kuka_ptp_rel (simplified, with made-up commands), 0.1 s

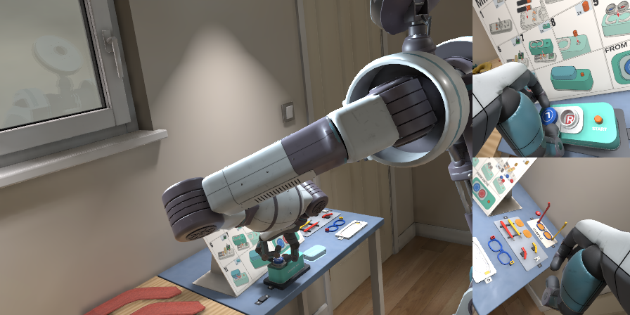R joints 8 45 26 120 66 -87 -19, 506 -473 225, 0 0 -100, 88 48 0, 2, tips 24 42 133, 27 75 135, 9 54 93. L joints 82 44 -109 131 23 -99 126, 481 133 66, 2 0 -100, -86 -51 -1, 17, tips 25 -32 133, 26 -85 135, 9 -54 89. Torso joints 532. Base. Camera -361 1078 740, 69 -68 -24, -72 -68 -14

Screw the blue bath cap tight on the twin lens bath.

R: GRIP(2.6)
L: PTP_REL {A1 -0.02, A2 -0.06, A3 0.03, A4 -0.05, A5 0.08, A6 -0.14, A7 0.18}
L: GRIP(10.9)
L: SET_thumb({thumb_x -0.5, thumb_y -1.1, thumb_z 0.0})
L: SET_index({index_x 0.0, index_y 0.9, index_z 0.1})
